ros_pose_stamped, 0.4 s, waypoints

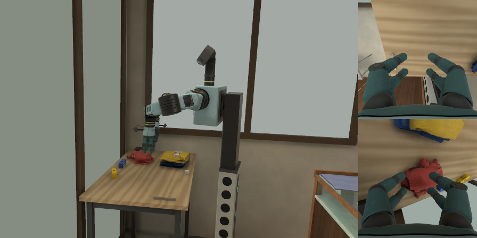R 521 -256 947, -9 42 -90, -18 89 43, 45, tips 18 -31 131, 19 31 131, -19 30 131, -19 -31 131. L 315 285 1024, 0 1 -100, 21 -98 -1, 39, tips 19 28 131, 19 -28 131, -19 -28 131, -19 28 131. Base. Camera -302 1668 1450, 30 -94 -16, -95 -31 4
right_pose: {position: {x: 0.5213, y: -0.2559, z: 0.9472}, orientation: {x: 0.098, y: -0.971, z: -0.218, w: 0.022}}
right_gripper: {position: 0.0453}
right_thumb: {thumb_x: 0.0184, thumb_y: -0.0307, thumb_z: 0.1309}
right_index: {index_x: 0.0186, index_y: 0.0308, index_z: 0.1311}
right_middle: {middle_x: -0.0186, middle_y: 0.0304, middle_z: 0.1309}
right_ring: {ring_x: -0.0186, ring_y: -0.0305, ring_z: 0.1311}
left_pose: {position: {x: 0.3151, y: 0.2854, z: 1.0235}, orientation: {x: -0.995, y: -0.104, z: 0.000, w: 0.003}}
left_gripper: {position: 0.0394}
left_thumb: {thumb_x: 0.0189, thumb_y: 0.0279, thumb_z: 0.1309}
left_index: {index_x: 0.0186, index_y: -0.0277, index_z: 0.1307}
left_middle: {middle_x: -0.0186, middle_y: -0.0281, middle_z: 0.1306}
left_ring: {ring_x: -0.0186, ring_y: 0.0277, ring_z: 0.1307}
base: {forward: 0.0000, left: 0.0000, turn_left: 0.000}

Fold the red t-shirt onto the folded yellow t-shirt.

right_pose: {position: {x: 0.5427, y: -0.2600, z: 0.8731}, orientation: {x: 0.100, y: -0.966, z: -0.239, w: 0.023}}
right_gripper: {position: 0.0454}
right_thumb: {thumb_x: 0.0184, thumb_y: -0.0308, thumb_z: 0.1305}
right_middle: {middle_x: -0.0186, middle_y: 0.0305, middle_z: 0.1309}
right_ring: {ring_x: -0.0186, ring_y: -0.0302, ring_z: 0.1310}
left_pose: {position: {x: 0.3157, y: 0.2855, z: 1.0233}, orientation: {x: -0.995, y: -0.104, z: 0.000, w: 0.003}}
left_gripper: {position: 0.0398}
left_thumb: {thumb_x: 0.0189, thumb_y: 0.0281, thumb_z: 0.1309}
left_index: {index_x: 0.0186, index_y: -0.0280, index_z: 0.1308}
left_middle: {middle_x: -0.0186, middle_y: -0.0284, middle_z: 0.1307}
left_ring: {ring_x: -0.0186, ring_y: 0.0280, ring_z: 0.1307}
